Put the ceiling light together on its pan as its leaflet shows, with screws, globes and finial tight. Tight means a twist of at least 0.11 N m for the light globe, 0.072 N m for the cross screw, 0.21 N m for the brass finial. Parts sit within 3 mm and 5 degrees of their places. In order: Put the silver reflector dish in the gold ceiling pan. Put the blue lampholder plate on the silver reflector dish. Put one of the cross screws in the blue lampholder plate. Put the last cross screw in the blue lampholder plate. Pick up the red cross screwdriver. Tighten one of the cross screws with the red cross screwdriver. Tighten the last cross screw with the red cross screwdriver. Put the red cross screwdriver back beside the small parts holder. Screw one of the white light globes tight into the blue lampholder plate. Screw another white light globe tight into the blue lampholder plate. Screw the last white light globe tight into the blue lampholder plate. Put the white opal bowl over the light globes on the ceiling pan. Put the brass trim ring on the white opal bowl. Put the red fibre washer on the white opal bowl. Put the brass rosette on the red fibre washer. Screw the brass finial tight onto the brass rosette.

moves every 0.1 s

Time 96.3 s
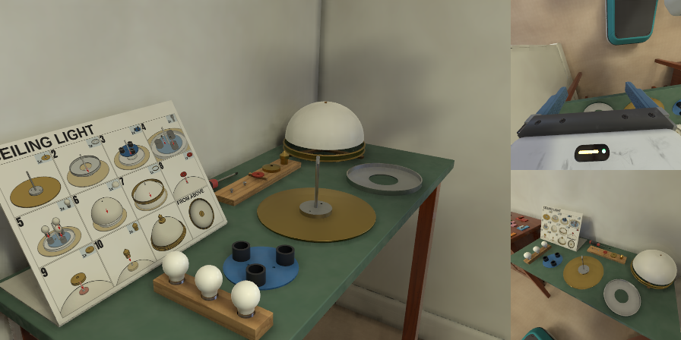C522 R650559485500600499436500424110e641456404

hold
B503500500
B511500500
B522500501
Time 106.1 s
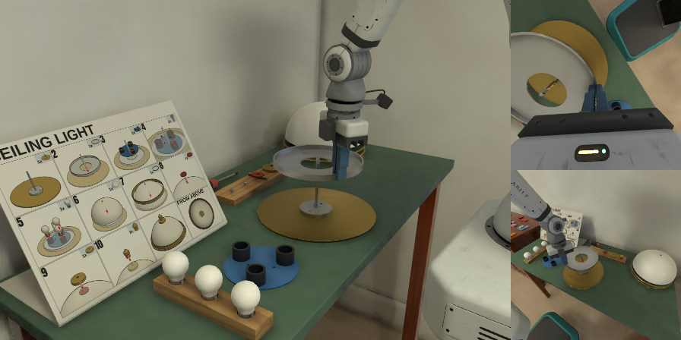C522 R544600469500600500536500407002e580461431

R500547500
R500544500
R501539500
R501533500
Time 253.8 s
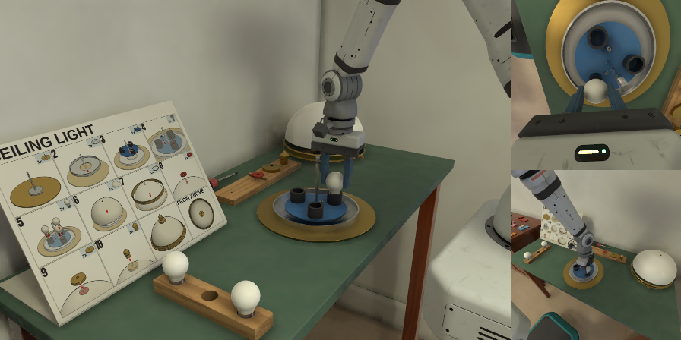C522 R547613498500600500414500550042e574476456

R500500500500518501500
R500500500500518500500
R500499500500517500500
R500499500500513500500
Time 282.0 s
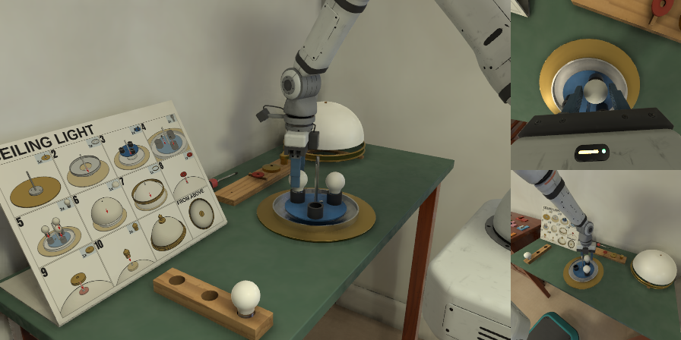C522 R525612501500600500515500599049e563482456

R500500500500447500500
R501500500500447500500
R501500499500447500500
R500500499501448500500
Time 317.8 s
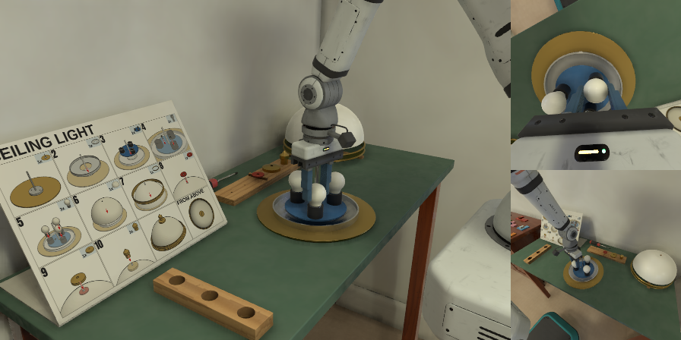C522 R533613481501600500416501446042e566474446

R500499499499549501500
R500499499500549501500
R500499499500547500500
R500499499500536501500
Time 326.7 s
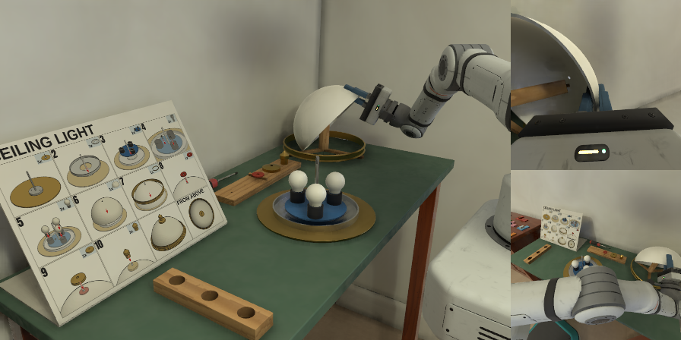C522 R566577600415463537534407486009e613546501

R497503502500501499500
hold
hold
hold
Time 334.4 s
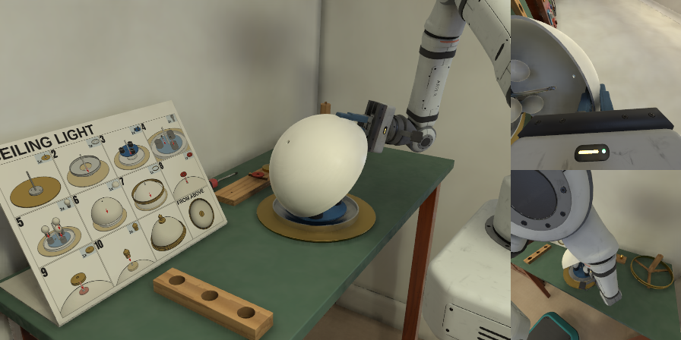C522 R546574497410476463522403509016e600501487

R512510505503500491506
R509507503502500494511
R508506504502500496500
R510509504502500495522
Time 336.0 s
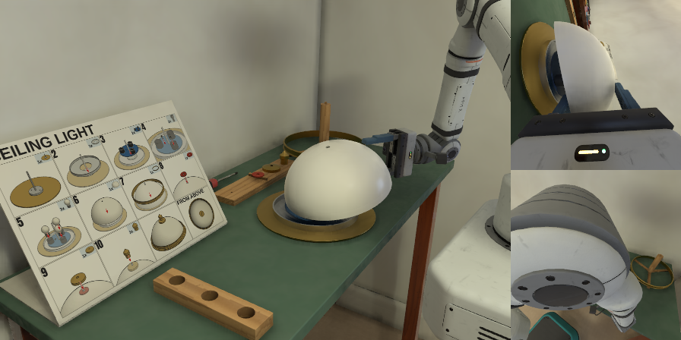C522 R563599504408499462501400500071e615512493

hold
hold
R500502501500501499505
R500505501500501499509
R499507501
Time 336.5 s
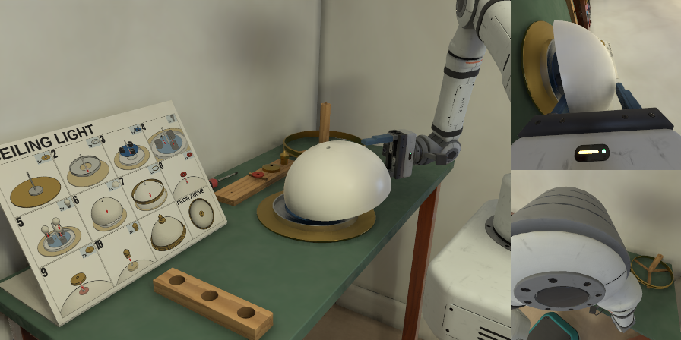C522 R562599504407499462500400501074e615513493

R498508500500500500505
R497509498
R496509498500500500503
R495508498
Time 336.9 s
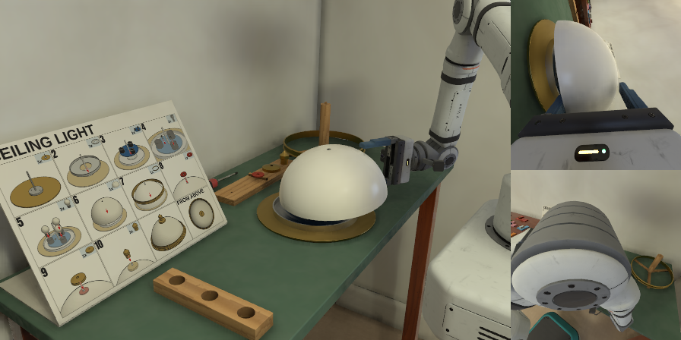C522 R561603504407499462501400501087e614516495

R495507497501500499497
R494506497
R493505497500500500493
R493504497
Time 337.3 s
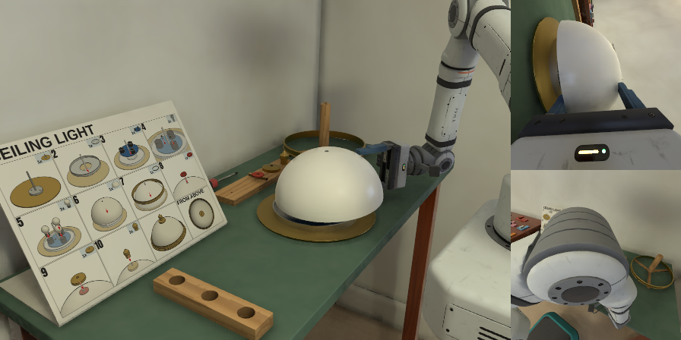C522 R559606503407499462501400500083e612518496

R494504498
R496503498
hold
hold
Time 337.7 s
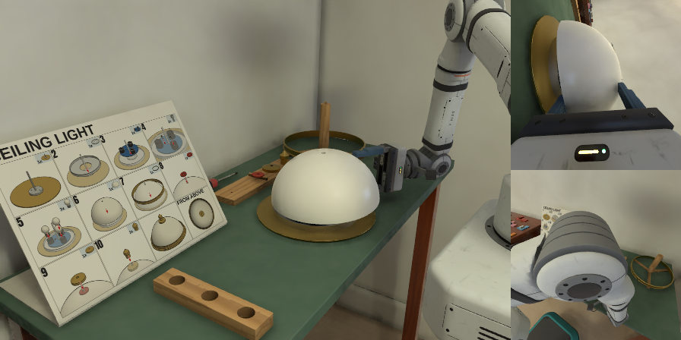C522 R557607502407498463502400501082e611520496

R500501500
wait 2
R500500500
R500498500500499498500
R499498499
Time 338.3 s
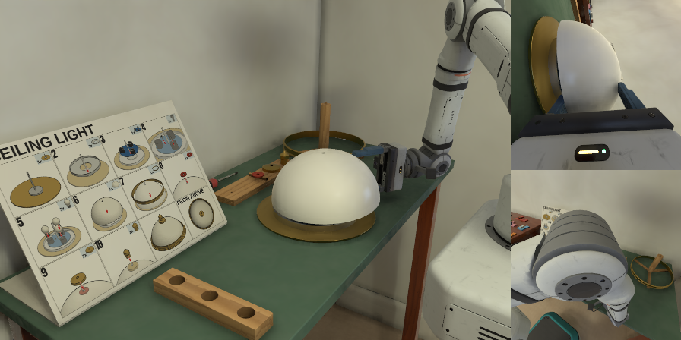C522 R557607502408499462501400501082e611519496

R496499499
R494500498
R493501497
R494501497
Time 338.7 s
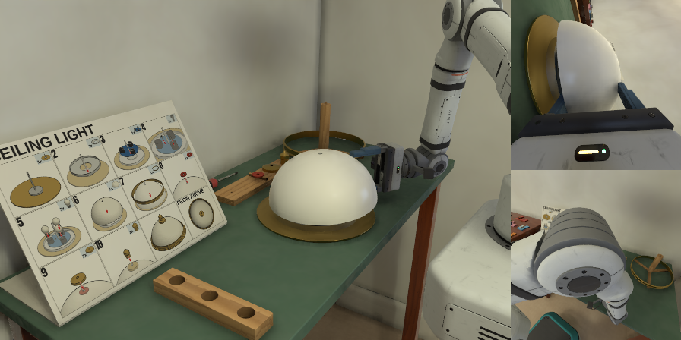C522 R555607501408499462501400501082e609519496

R495501498
R495501498
R495501498
hold
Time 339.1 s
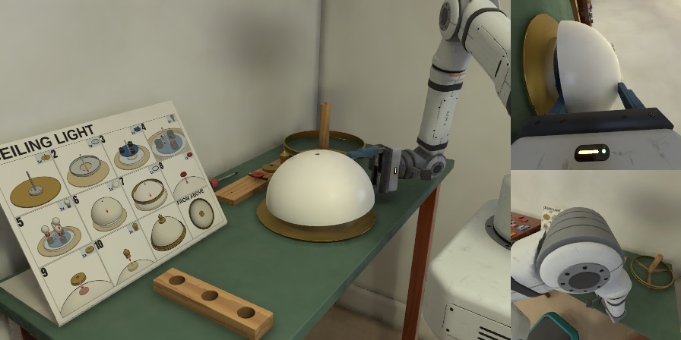C522 R554607501408498462501400502082e608519496

R498500499
hold
hold
R498499500499499498500
R497499500497497498500
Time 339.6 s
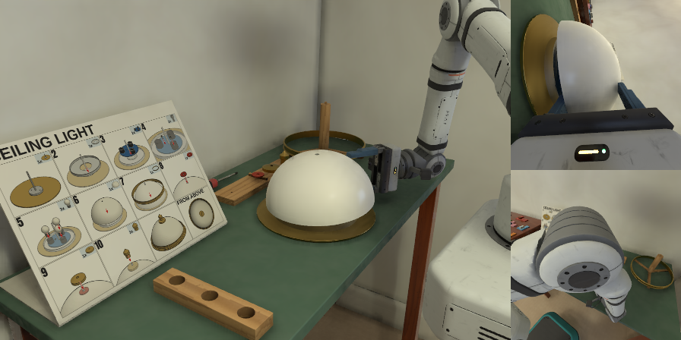C522 R554607501408499461500400502081e608519496

hold
hold
R499499499500500499500
hold
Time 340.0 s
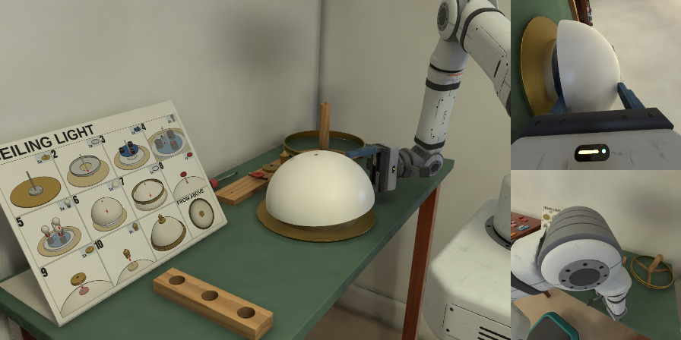C522 R553607501409499459499400505081e607519496

R499500500
hold
R499500500500500499504
R500499500500501499500
R501498499501502500500
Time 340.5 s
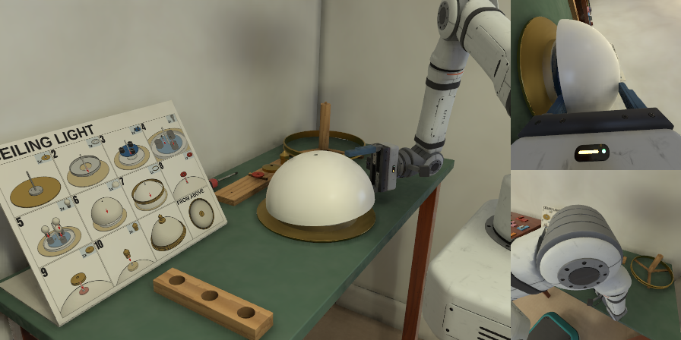C522 R553607501408499460499400505085e607519496

R502497498501503500500
R502497498500504500500
R502498497500505500500
R503499496500506499500
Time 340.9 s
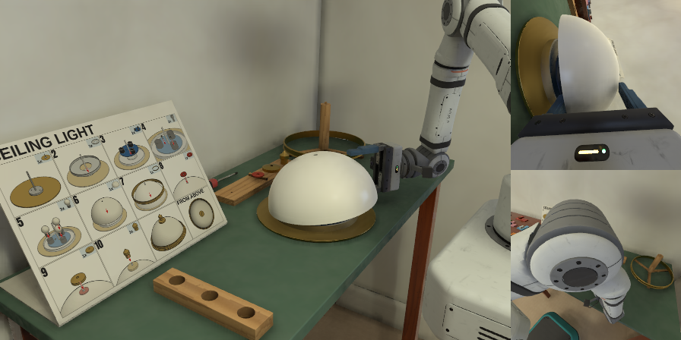C522 R554606500406499466499400504085e609517495

R503499495500508499500
R503499494500508500500
R502499494500508500500
R502500495500509500500
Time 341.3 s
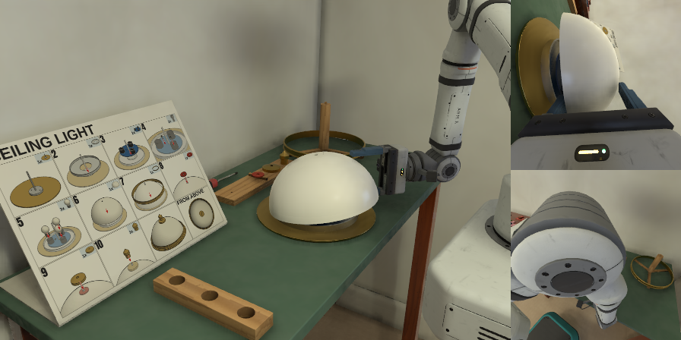C522 R555605497402500478499400504085e611514494

R502500494500509500500
R501500494500509500500
R501500494500508500500
R501500494500508500500
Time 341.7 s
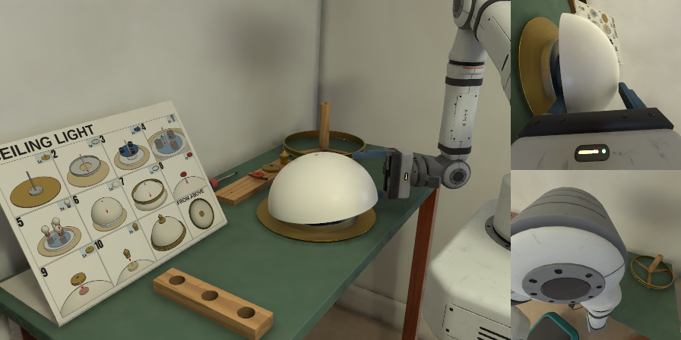C522 R555606495401500489500400504085e613513493

R501499494500508500500
R500499495500507500500
R500500496500505500500
R500500497500504500500
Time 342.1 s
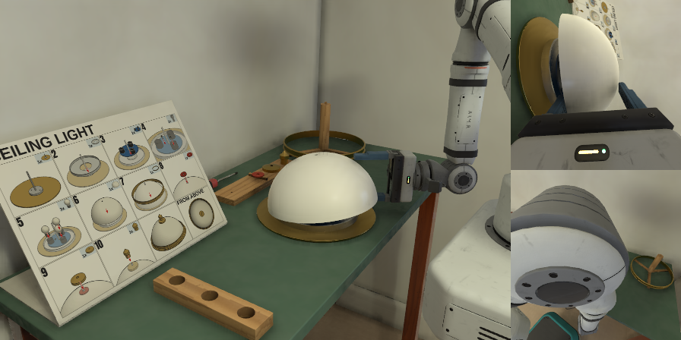C522 R555606493400500500500400504085e614513493

R500500498500504500500
R500499498
hold
hold
hold
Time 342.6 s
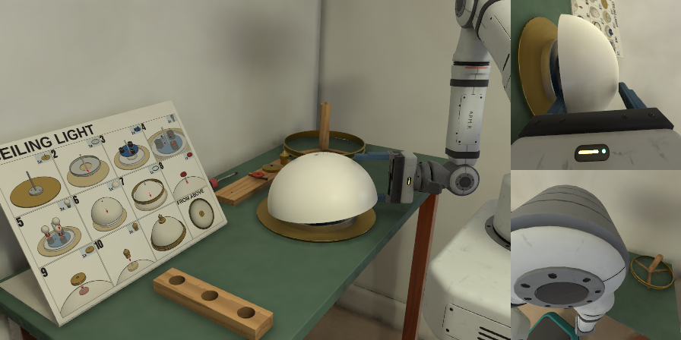C522 R555605492400500503500400504085e614513493

R500501498501501500507
R501501497503503500512
R502502497503502500500
R502502499502500500515
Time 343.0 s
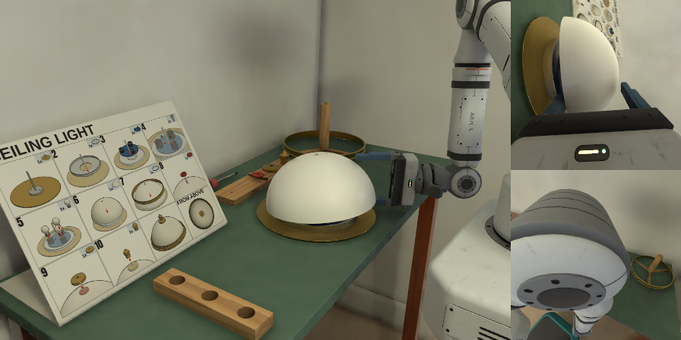C522 R556606491400500506500400501098e615513493

R502503501501498500500
R503504503501496500500
R504504505500493500500
R503503507500491500500
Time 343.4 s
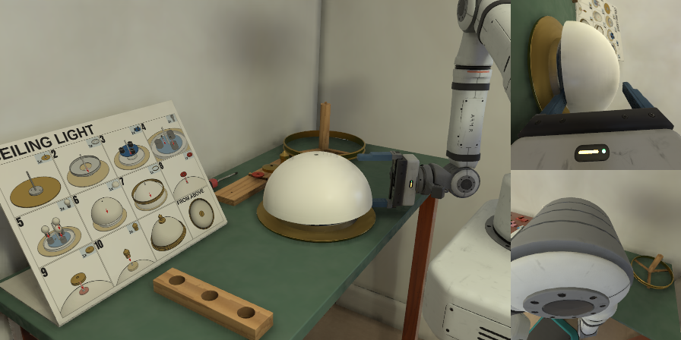C522 R557608493400500498500400500100e616515494

R500502509500488500500
R499501510500486500500
R498501511500485500500
R497500511500485500500
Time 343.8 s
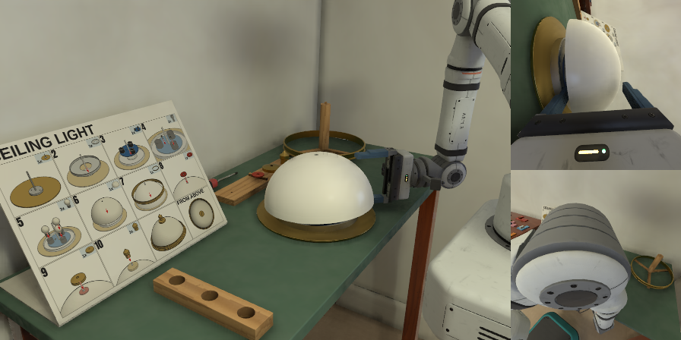C522 R557608497403500477500400500100e614517495

R496500511500485500500
R496500511500485500500
R496500510500485500500
R495500510500485500500
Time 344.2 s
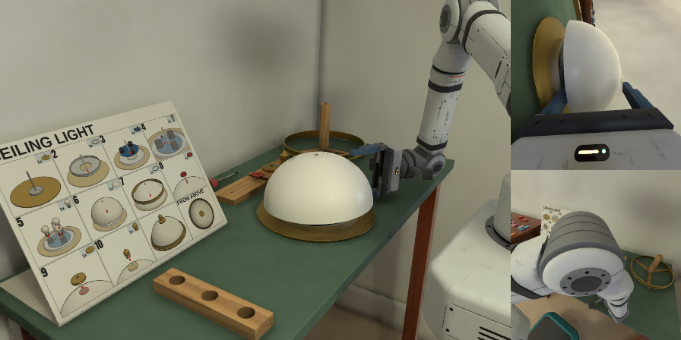C522 R555608502410500456500400500100e609520496

R494500510500486500500
R494499510500486500500
R494499508500486500500
R493499508500486500500
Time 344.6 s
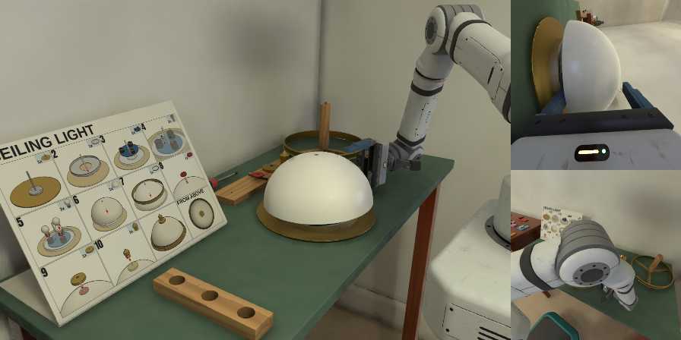C522 R553608506422500437500400500100e602526498

R493500507500488500500
R494499505500490501497
R495498501500494501500
R496497499500497500488
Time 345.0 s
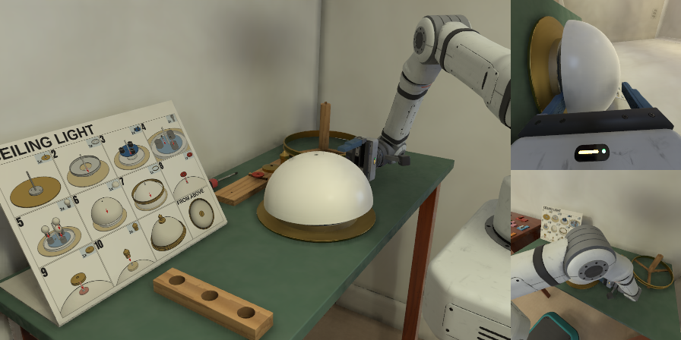C522 R550608508431500428500400500093e597531499

R497497498
R497498498500499500500
hold
R499499499
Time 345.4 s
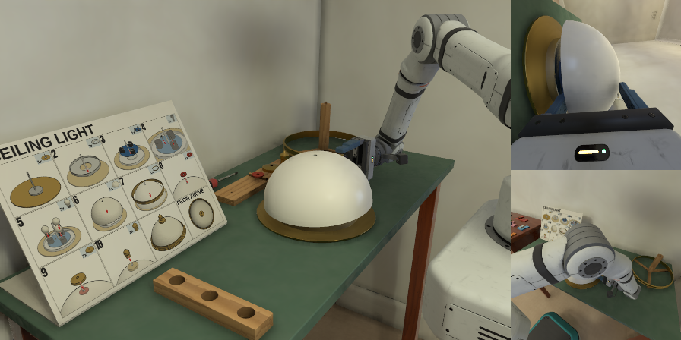C522 R549607507432500427500400500088e596531498

hold
hold
hold
R501499500
R502498501
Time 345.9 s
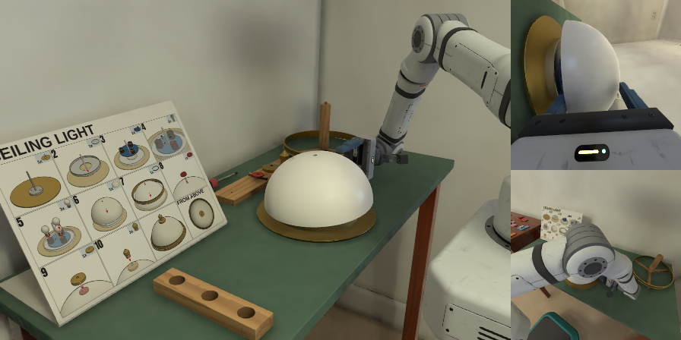C522 R549607507432500427500400500088e596530498

R503497503
R503497503
R503497502500501500500
R502498500500502500500
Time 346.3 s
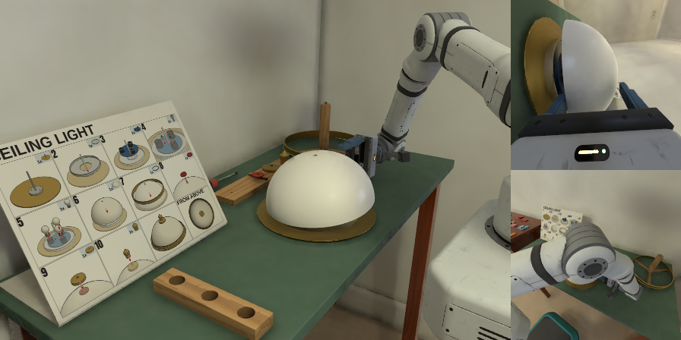C522 R550606508431500427500400500088e597530498

R503499498500503500500
R504500497500504500500
R504500496500505500500
R505500494500506500500
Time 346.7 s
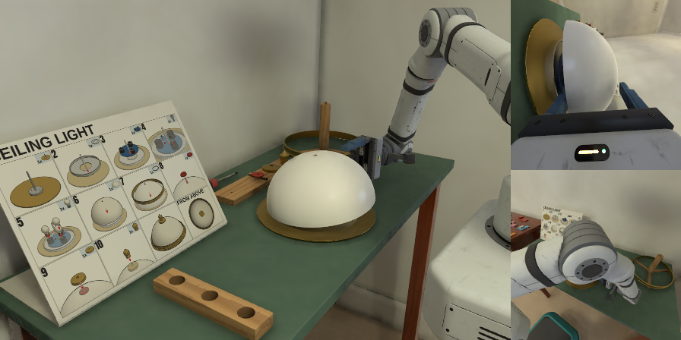C522 R552606507426500432500400501088e599528498

R506499493500507500500
R506499493500508500500
R506500492500509500500
R506500492500509500500
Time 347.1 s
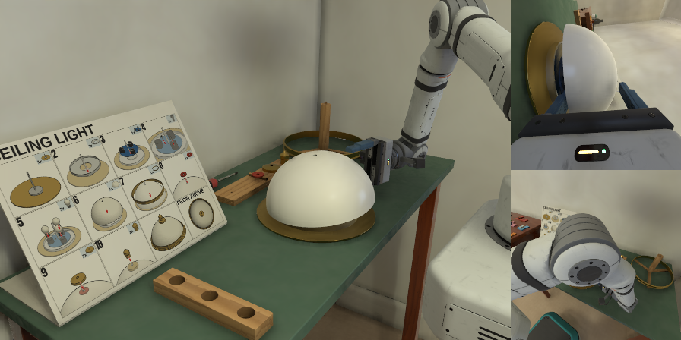C522 R555606504418499442500400501088e604523497

R506500491500509500500
R506500490500510500500
R505500490500510500500
R505500489500510500500
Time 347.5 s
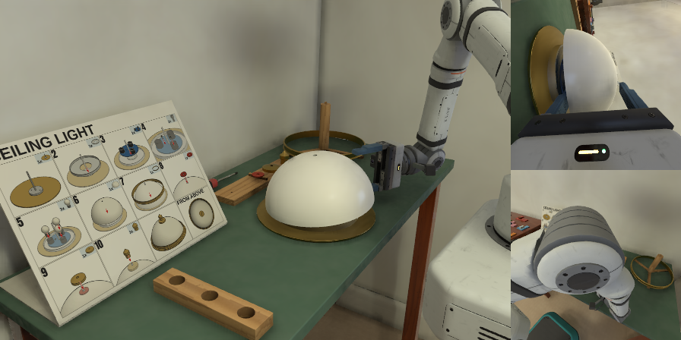C522 R557606499411499455501400501088e609519496

R504499490500510500500
R503499490500509500500
R503500490500508500500
R502500491500508499500
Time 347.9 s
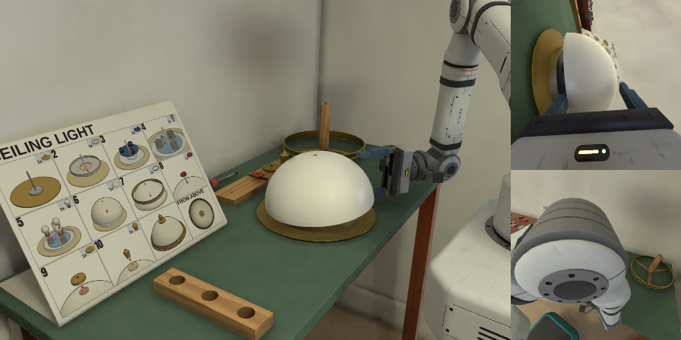C522 R558606495405499468501400500088e612516495

R502500491500508499500
R501500492500507500500
R501500494500505500500
R500500495500504500500
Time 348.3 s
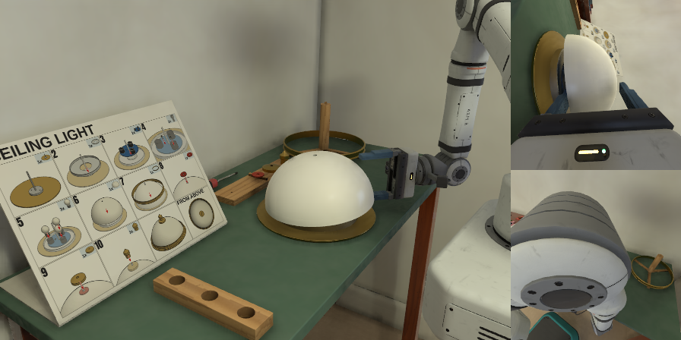C522 R559606492403500476500400500088e615514494

R500500495500503500500
R500500497500502500500
hold
hold
hold
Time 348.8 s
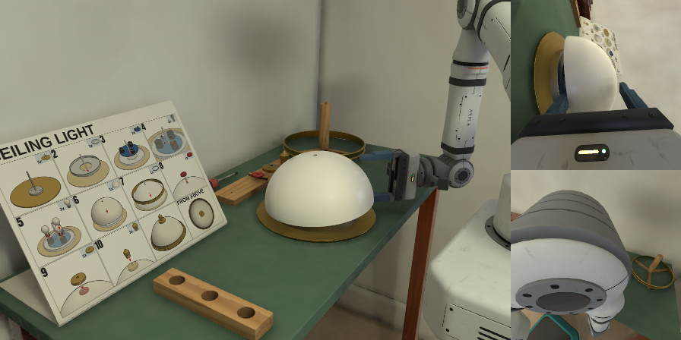C522 R559606491402500479500400500088e615513493

R500499503500501500500
R499499507500502500500
R498499508500503500500
R497499508500503500500
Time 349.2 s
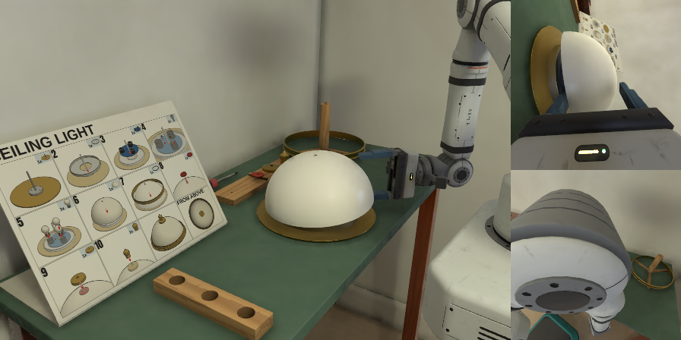C522 R558606493402500483500400500088e615513493

R498498507
R498497506500502500497
R498496504
R498494501500501500487
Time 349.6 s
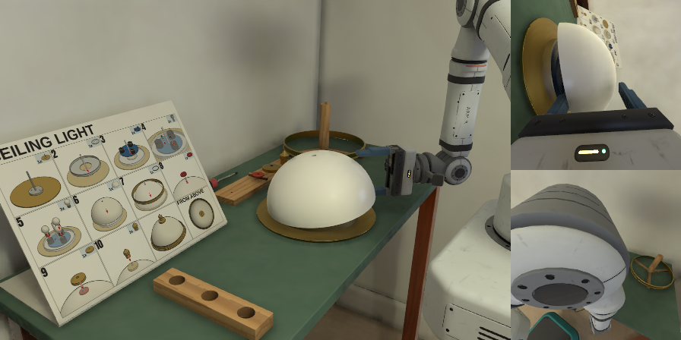C522 R557604496401500485500400500081e614512493

R498492500
R498491499500500501494
R498491499
R497490500500500501495
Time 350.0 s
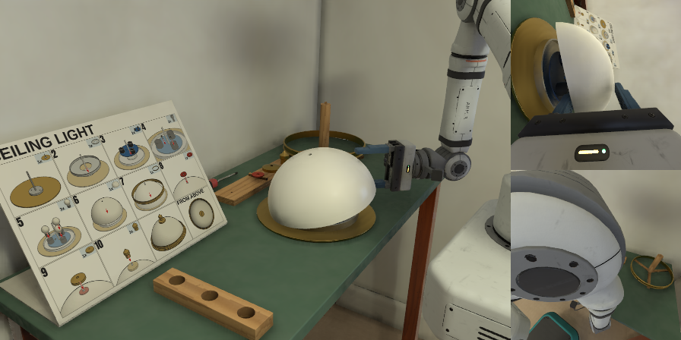C522 R556601496401499485501400500067e614510492

R497489500
R497489499500500501500
R498493499
hold
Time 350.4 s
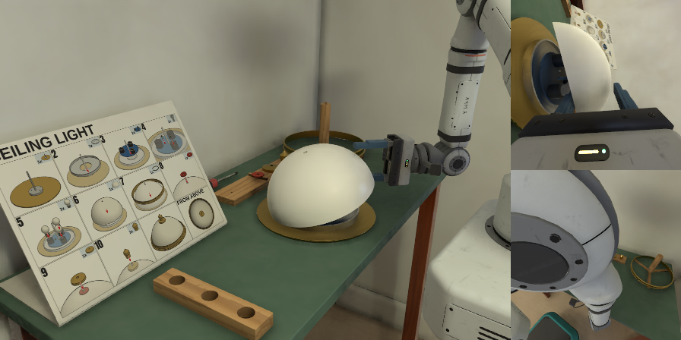C522 R555597495401498485502400500066e613507490

R500499500
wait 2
R497492500499499504488
R493484499499498508478
R490481499499498509500
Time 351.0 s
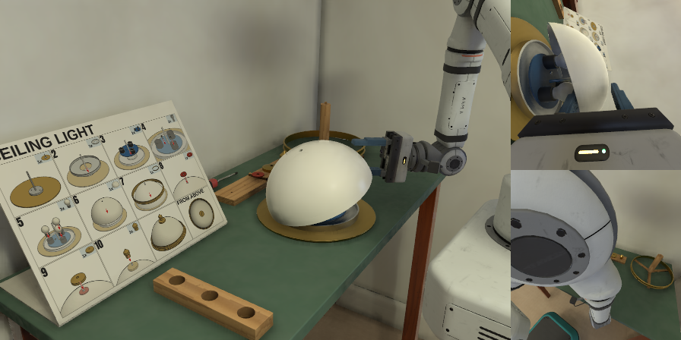C522 R553593495402490483509400502052e611507491

R490481498498499510479
R489481498498500509500
R488482498499500508491
R486483497499500506500
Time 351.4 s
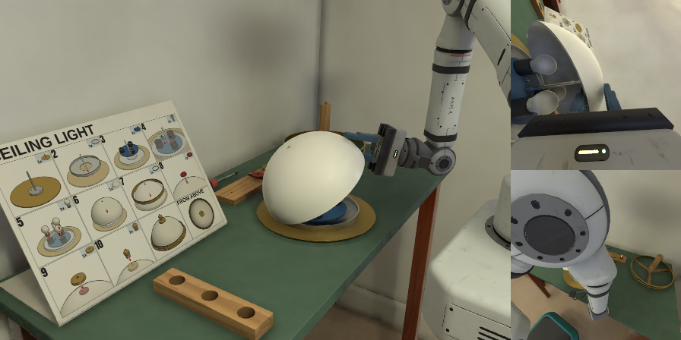C522 R548585494404478483522402504030e606507490

R486484497499500504495
R485485497500500503500
R486487497500500503496
R487489497500500503500
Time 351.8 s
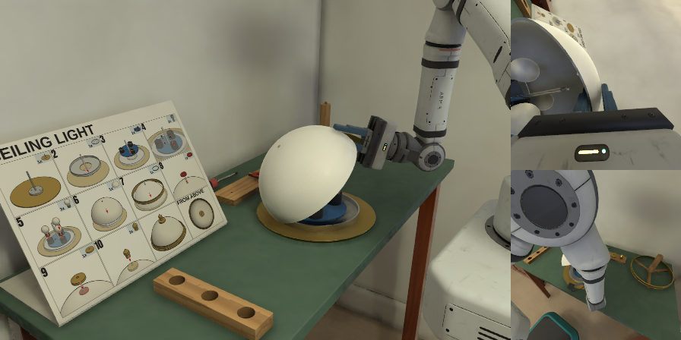C522 R543580493405474483526404505021e600504488

R488489498500500503497
R488490498499500502500
R489490498499500502495
R489492498
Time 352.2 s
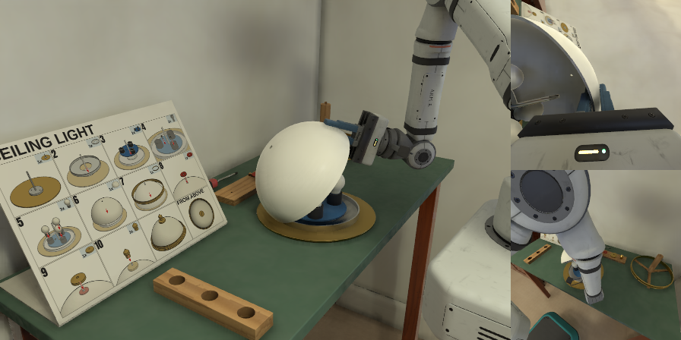C522 R537575492406470484530405506013e595502487

R491493498500500501486
R492496498500500501500
R494498499
hold
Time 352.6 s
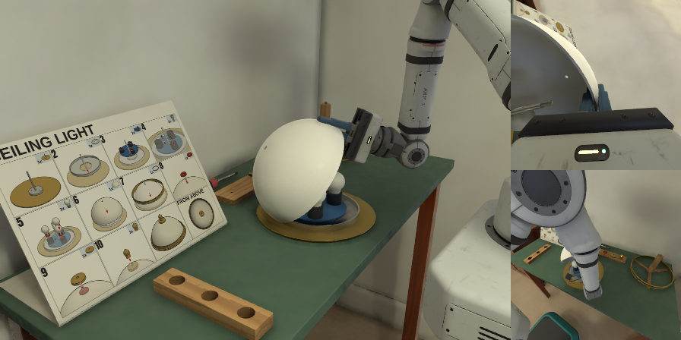C522 R534573492407467484532406507008e592501486

hold
hold
hold
hold
R497501499
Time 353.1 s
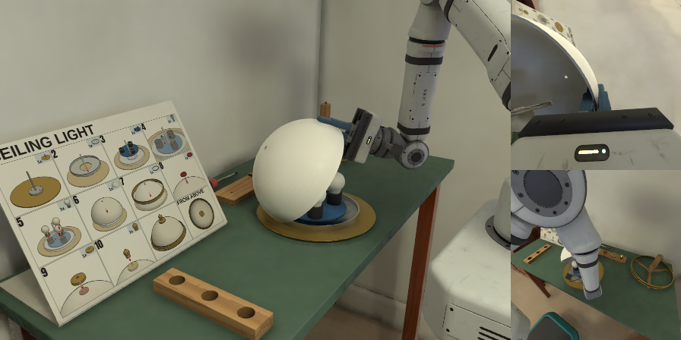C522 R534573492407466484533406507007e591502486

R495498499
R495493499
R497487499
R499480500
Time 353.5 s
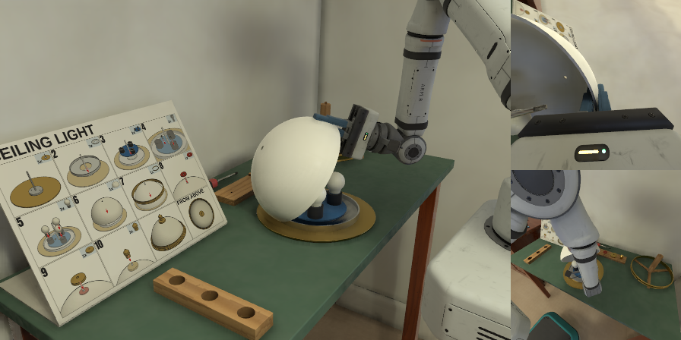C522 R531571492406469484530405506007e590498483

R501478500501499500500
R502479500501496499500
R502479500501494500500
R503479501501491499500
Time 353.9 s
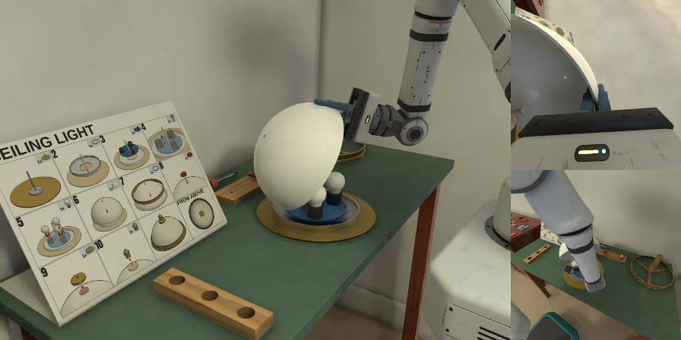C522 R532563492406474478526404506007e593489478

R504481501501489498500
R504487501500492500500
hold
hold
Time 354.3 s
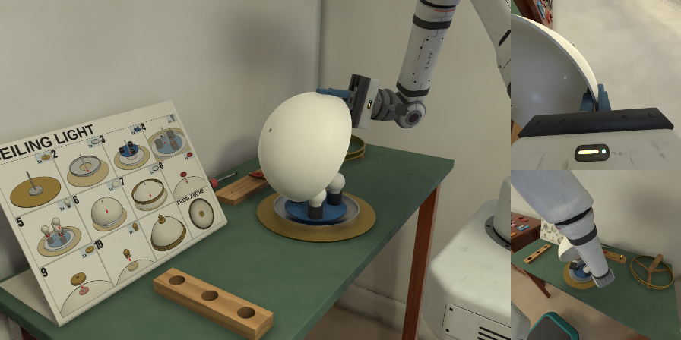C522 R533558492408478467521403508007e594486475

hold
hold
R500498499499500503500
hold
